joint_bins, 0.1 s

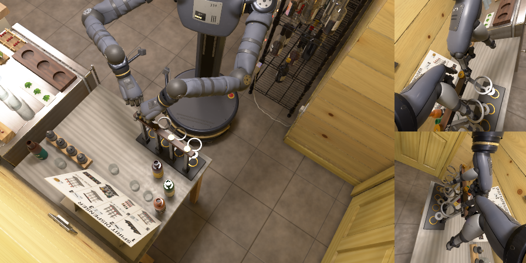R joints 67 49 -54 103 78 -73 1, 560 -174 286, 0 0 -100, 69 73 0, 70, tips 15 -12 123, 19 103 125, 6 43 74, -10 40 66, -21 39 60. L joints 69 0 -48 68 57 -80 -10, 612 -96 287, 0 0 -100, -48 88 0, 75, tips 15 12 123, 14 -112 121, 6 -44 74, -10 -40 66, -21 -39 60. Torso joints 740. Base. Camera 1161 193 1463, -41 -7 -91, -26 96 4

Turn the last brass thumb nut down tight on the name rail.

126 134 131 128 132 129 122 191 128 128 128 126 127 128 128 128 128 128 128 128 128 128 128 126 134 130 133 130 126 126 190 128 128 128 128 131 129 128 128 128 128 128 128 128 128 128 128 128 128 128
